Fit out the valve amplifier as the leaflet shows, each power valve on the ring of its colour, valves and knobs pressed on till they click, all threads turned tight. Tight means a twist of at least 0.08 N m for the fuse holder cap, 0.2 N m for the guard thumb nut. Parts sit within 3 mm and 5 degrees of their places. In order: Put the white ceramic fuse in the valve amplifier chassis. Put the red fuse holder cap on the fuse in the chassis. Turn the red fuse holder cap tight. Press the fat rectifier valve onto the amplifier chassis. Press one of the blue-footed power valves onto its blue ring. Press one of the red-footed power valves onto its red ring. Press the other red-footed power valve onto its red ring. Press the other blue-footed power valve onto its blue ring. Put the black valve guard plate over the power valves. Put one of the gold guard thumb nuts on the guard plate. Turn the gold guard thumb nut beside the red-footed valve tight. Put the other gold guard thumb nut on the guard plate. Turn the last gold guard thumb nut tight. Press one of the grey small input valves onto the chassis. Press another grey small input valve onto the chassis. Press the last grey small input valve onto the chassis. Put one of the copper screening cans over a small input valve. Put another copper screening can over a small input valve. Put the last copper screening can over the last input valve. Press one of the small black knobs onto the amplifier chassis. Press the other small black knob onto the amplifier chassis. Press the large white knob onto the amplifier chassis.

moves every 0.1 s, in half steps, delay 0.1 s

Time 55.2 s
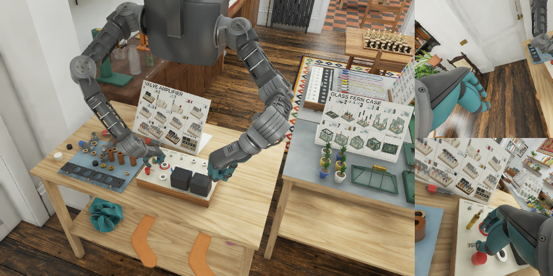C540 R446756511499600504576498565031t517529623i524574625m506575625r490540566e379649534 L514660402494600499598506518004t515467624i516439625m507457574r490460566e565640485

R506500483t493490501
R501500483t496488501
R499500482t498488501
R495500484t501488501
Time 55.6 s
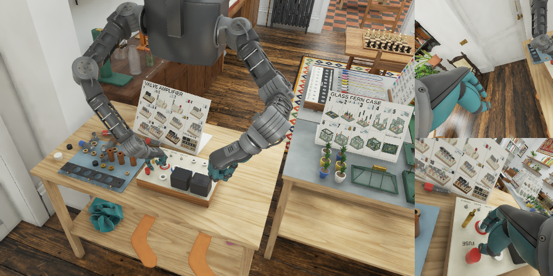C540 R448756509500600503576498565034t510526623i524574625m506575625r490540566e382650533 L514660402494600499598506518004t515467624i516439625m507457574r490460566e565640485

R493502488t503490502
R490502487t505491501
R489500490t506494501
R490500494t507498501
